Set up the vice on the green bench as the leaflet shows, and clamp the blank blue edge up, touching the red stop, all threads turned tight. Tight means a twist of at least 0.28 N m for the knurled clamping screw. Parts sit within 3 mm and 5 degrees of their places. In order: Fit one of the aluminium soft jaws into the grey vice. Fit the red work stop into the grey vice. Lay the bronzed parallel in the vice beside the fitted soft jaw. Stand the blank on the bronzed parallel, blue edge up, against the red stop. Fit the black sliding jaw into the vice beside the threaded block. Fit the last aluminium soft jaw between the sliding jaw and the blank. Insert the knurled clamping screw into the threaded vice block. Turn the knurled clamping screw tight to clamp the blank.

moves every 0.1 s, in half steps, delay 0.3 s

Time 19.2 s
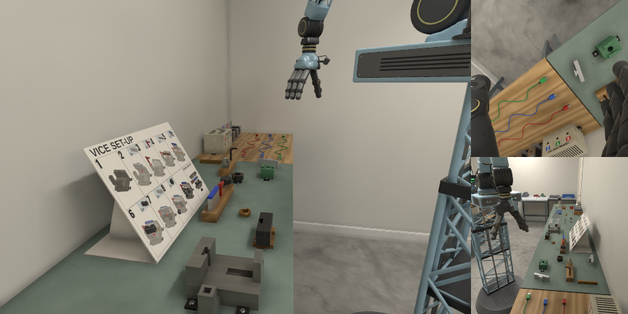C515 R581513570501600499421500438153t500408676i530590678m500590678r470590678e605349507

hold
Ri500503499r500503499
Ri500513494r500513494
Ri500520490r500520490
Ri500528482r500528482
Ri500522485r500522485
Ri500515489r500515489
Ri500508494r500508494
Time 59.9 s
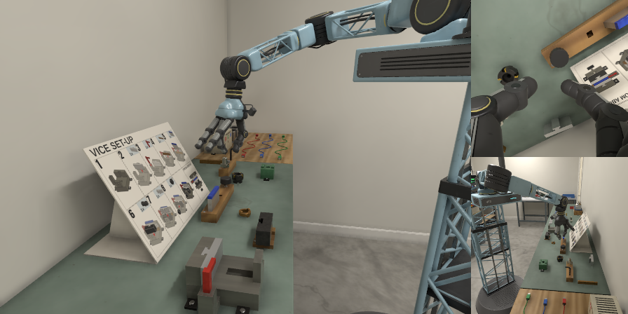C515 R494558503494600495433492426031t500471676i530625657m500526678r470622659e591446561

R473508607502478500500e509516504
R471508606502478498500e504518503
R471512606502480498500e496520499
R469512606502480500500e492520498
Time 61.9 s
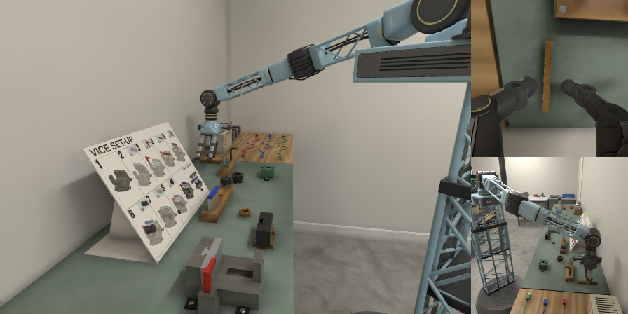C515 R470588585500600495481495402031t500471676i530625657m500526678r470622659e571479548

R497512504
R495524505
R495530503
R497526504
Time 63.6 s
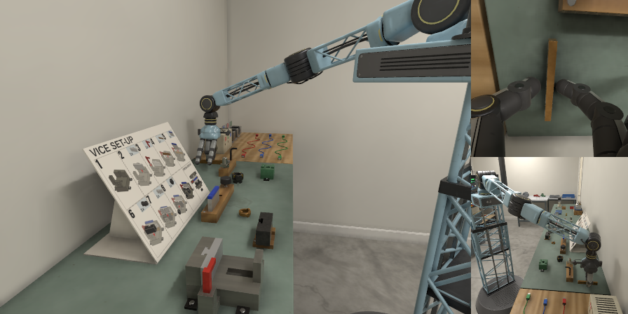C515 R469594586499600496481496402017t500477676i530625657m500517679r470622659e567483544

Rt500505500m500500499
Rt500505500m500501500
R500502500t500502499i500499501m500494498r500502498
Rt500505498i500495504m500487496r500498501
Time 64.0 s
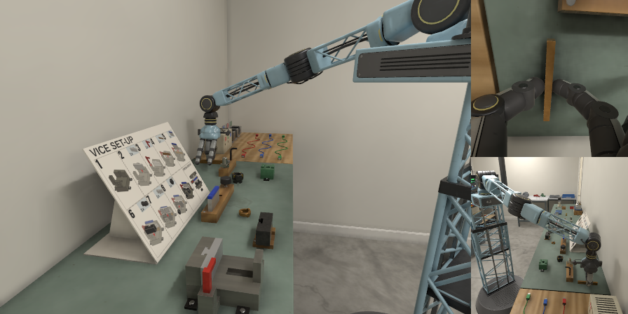C515 R469594586499600495481495402008t500483676i530625657m500514678r470622659e567483544

Rt500507496i500493506m500482493r500494505
Ri500493506m500485493r500492506
Rt500509496i500492506m500486494r500493505
R500496500i500492506r500495503
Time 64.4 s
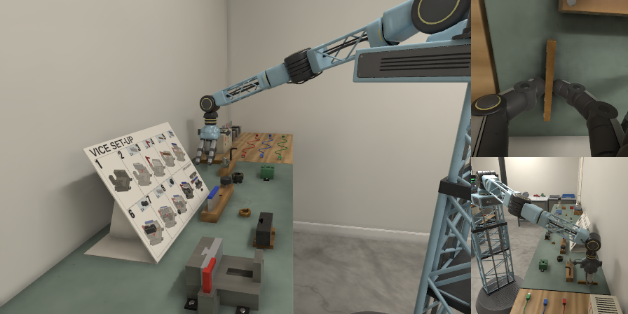C515 R469595586500600495481495402005t500483676i530621660m500511678r470617663e567483544

R500472498500502502500i500492506r500499501
R502440498500504502500i500492505
R507410495500506500500i500492505r500503498e536444536
R511394486498508500500e539436540
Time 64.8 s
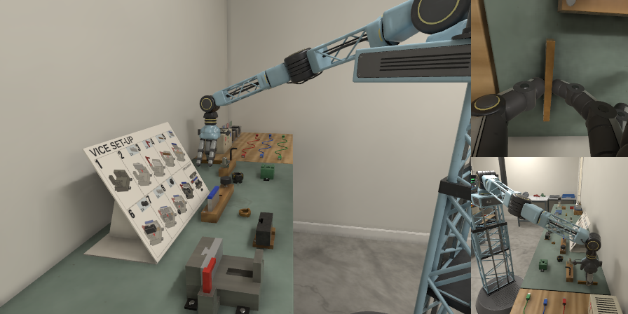C515 R468591585499600496480495402004t500483675i530611668m500511678r470605672e569482545

R516392471498510500500i500494503e549426542
R525400458498512500500e557424540
R536416440498514500500i500495502e560434538
R546438423498516498500i500495502e565444533
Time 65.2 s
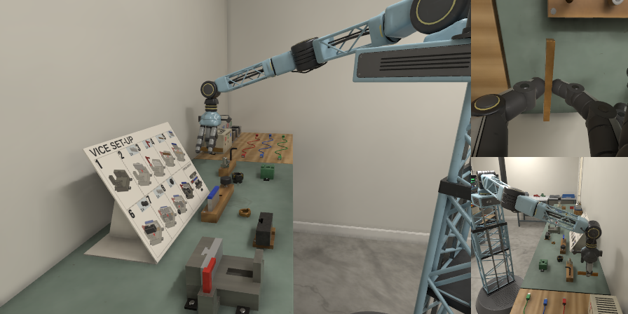C515 R471570581498600496474496404004t500483675i530603673m500511678r470606672e578468554

R552460410498516498500e562452528
R555476405498516498500i500496502
R558490403496516499500e553466519
R558496401496518499500e548476516
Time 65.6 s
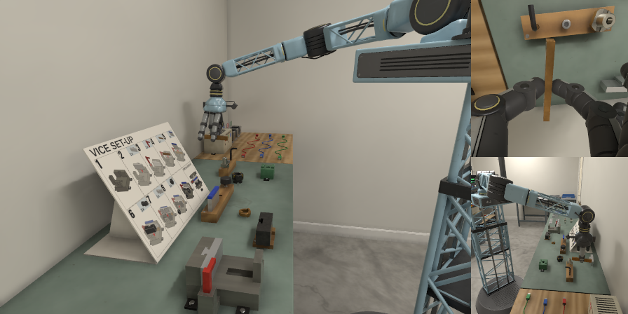C515 R479558567498600497464496407004t500483675i530598675m500511678r470605672e592454561

R560500402496518497500e537480511
R558500401498518498500e529478508
R556502401498520500500e527486507
R556502401498520500500e525488507
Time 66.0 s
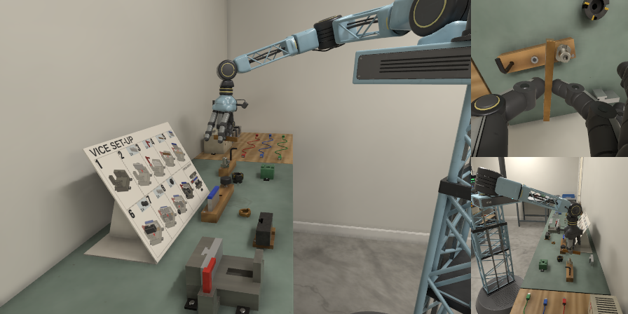C515 R492557547497600497452496412004t500483675i530595676m500511678r470605672e602447565

R558498403498518498500e516480503
R558500401498518498500e512486502
R556500403498518500500e506490499
R556500403498518500500e504492501
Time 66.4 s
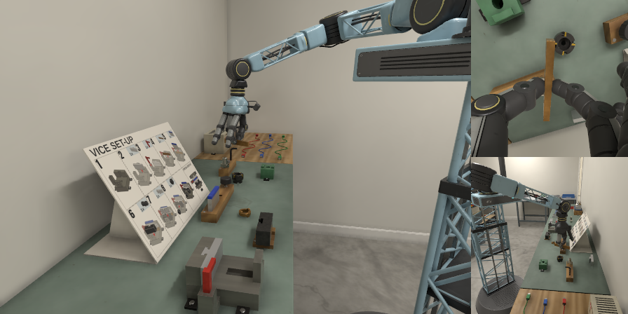C515 R504557526497600497440496420004t500483675i530595676m500511678r470605672e607443566

R558506403498516498500e496500499
R555512405498516498500e488506498
R555528409498516498500e486522499
R549542416498514500500e476536495
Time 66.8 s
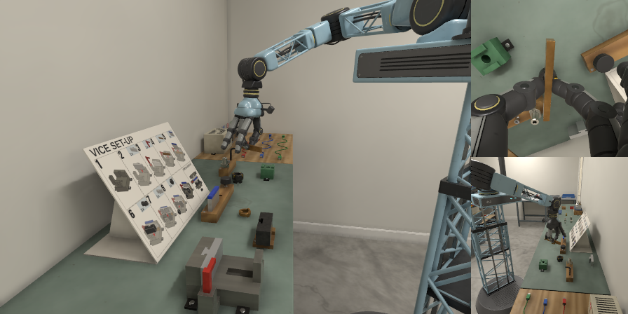C515 R518558502497600497429496430004t500483675i530595676m500511678r470605672e607441566

R543566427498514500500e473556495
R534584443498514500500e473574495
R522598461498512500500e479584492
R512602478500508500500e485588491
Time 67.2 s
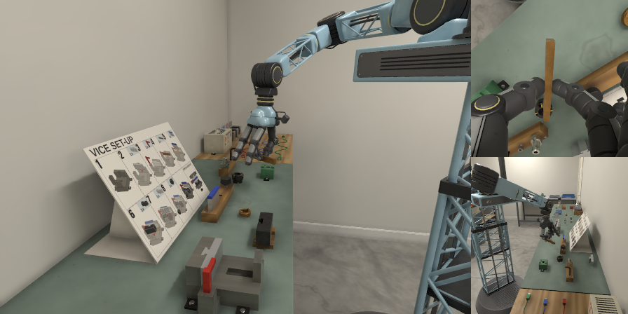C515 R528569485496600497421495438004t500483675i530595676m500511678r470605672e602449565

R506586491500506500500
R503566496500504500500
R502536500
hold
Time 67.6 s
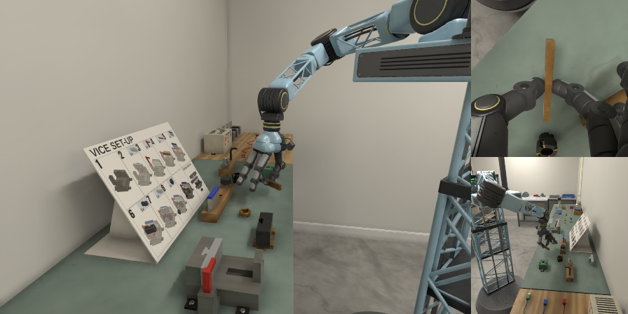C515 R530587481497600497418496443004t500483675i530595676m500511678r470605672e599466563

hold
hold
hold
hold
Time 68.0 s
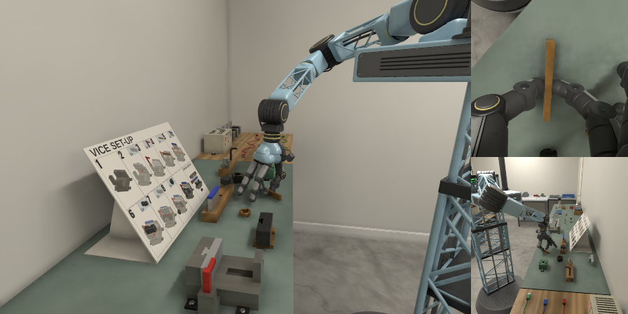C515 R530592481497600497417496444004t500483675i530595676m500511678r470605672e598469563

R498500498
R498504498497500504500
R498508498
R500510500e508518500
R498510500e506514501
R500500500e500498500
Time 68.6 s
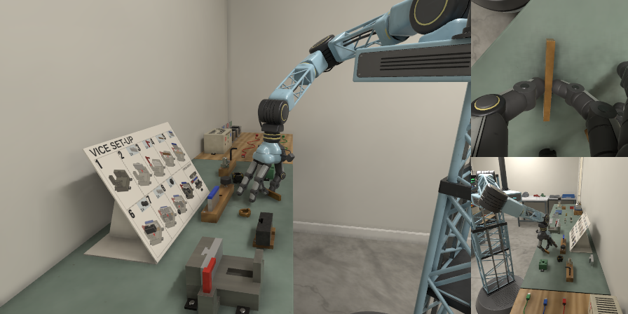C515 R530593481495600496418494444004t500483675i530595676m500511678r470605672e599470563

hold
hold
hold
hold
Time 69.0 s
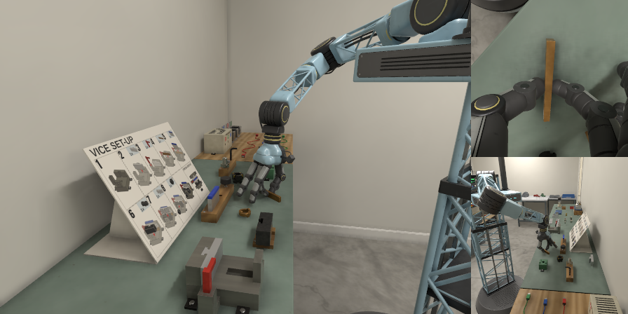C515 R530594481495600496418494444004t500483675i530595676m500511678r470605672e599471563

hold
R498500500t500508497m500488495
R498502500t500504499m500494498r500501499
Rt500499500m500500501r500501500
Rm500501500
Rt500499500r500502499
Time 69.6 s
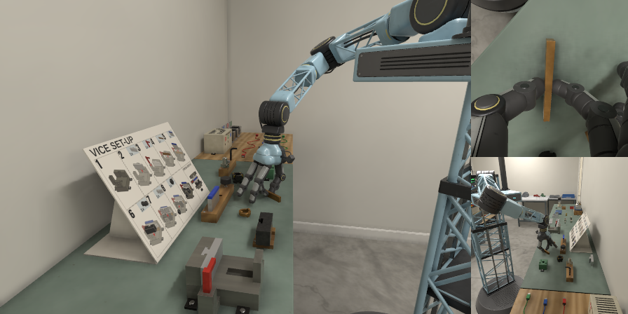C515 R530594481495600496418494444005t500483675i530595676m500511678r470604673e599471563

Rt500498500m500500499
Rt500497500m500501499r500499501
Rt500492500i500505497m500506499r500503498
Rt500489501i500517491m500511500r500510493
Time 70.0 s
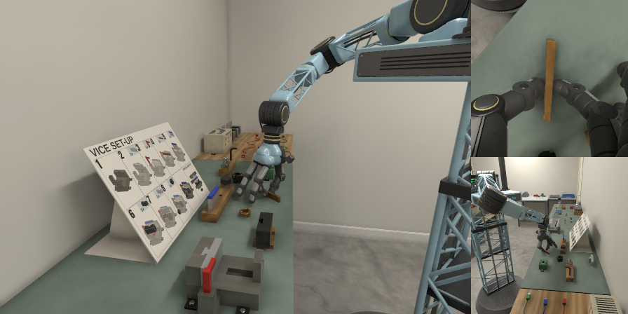C515 R530594481495600496418494444008t500483675i530595676m500513678r470606671e599471563

Rt500488501i500523486m500509500r500512491
R502500500t500490502i500519488m500504501r500508494
R502492500t500488501i500514490m500503500r500511491
R502482500t500486501i500509493m500506500
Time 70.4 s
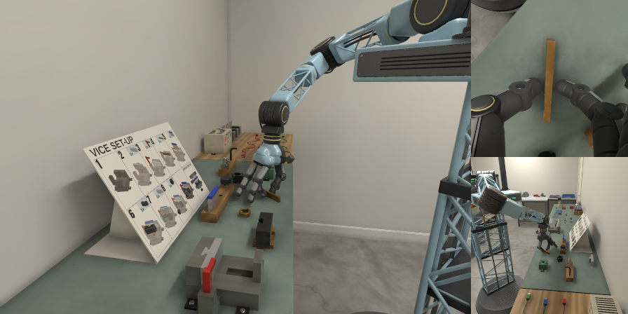C515 R530594480495600496418494444024t500475675i530612667m500522678r470613667e599471563

R500470500m500509500
R500464500500504500500t500493500i500503497m500511500
R500466498500520500500t500494500m500512500r500504496e511494504
R500470500500538498500t500492500m500512500e516512503
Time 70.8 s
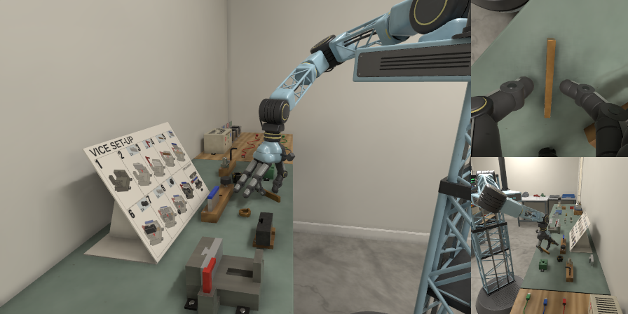C515 R530589481495600496417494444044t500462676i530624658m500529678r470621660e599468563

R500476500500548498500t500490500i500504497m500512500e516518503
R500480500500550498500t500488500m500512500r500504496e514516503
R500482498500548498500t500488500i500503497m500512500r500503497e512522500
R500482498500548498500t500487500m500512500e512522500
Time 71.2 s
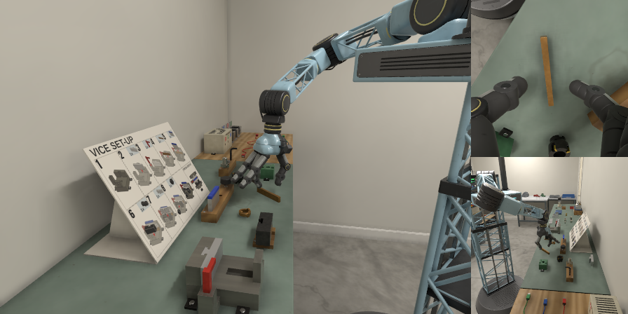C515 R530583481495600498405494469066t500454676i530623659m500543678r470621660e602468564

R502484500500548498500t500487500m500512500e512520500
R500486500500548498500t500487500m500512500r500503497e510520500
R502496500500548498500t500487500m500512500e511528498
R502508500500548498500t500487500m500512500
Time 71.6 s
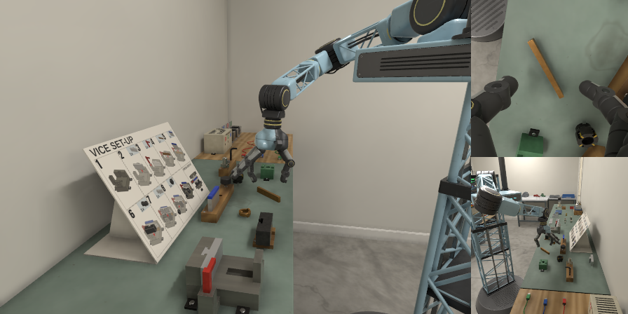C515 R530580481496600499400496501090t500441676i530625657m500555678r470620661e605473564

R502514500500548498500t500487500m500512500r500503497e509540494
R500516500500548498500t500487500m500512500e511542494
R500518500500548498500r500503497e512546492
R500518502500548498500t500495500r500503497e510544490
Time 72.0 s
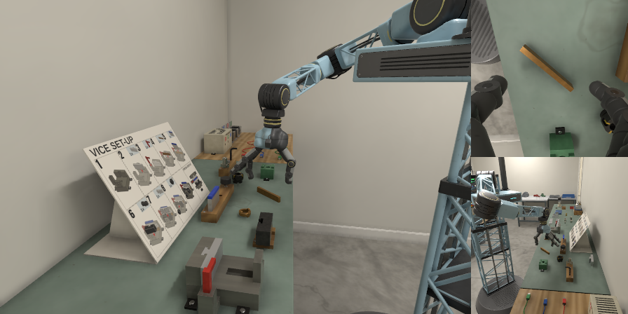C515 R530581481498600500409498541123t500425676i530625657m500571678r470619662e607480563

R500520500500548500500t500500499r500503497e514544491
R500520498500546500500t500502500e518544491
R500520498498538500500r500505496e512536490
R500518500498530498500e499510496
